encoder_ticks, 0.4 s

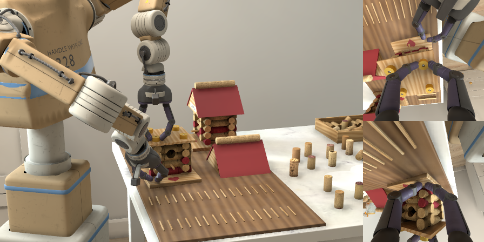R joints 71 19 -114 105 -20 -19 -19, 292 36 36, 6 66 -75, -100 8 0, 4, tips 0 -10 146, 0 10 147. L joints 124 -7 -130 118 -38 11 -133, 288 84 141, 0 0 -100, -94 -33 0, 17, tips 0 17 146, 0 -17 146. Torso joints 493. Base. Camera 706 -1444 658, -21 93 -29, 98 22 -1
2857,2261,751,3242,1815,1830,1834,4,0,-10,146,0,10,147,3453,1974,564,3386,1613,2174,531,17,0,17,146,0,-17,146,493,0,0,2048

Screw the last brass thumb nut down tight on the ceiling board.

2853,2258,748,3234,1813,1833,1834,8,0,-14,148,0,11,147,3470,1962,544,3389,1643,2177,223,2,0,5,141,0,1,139,493,0,0,2048
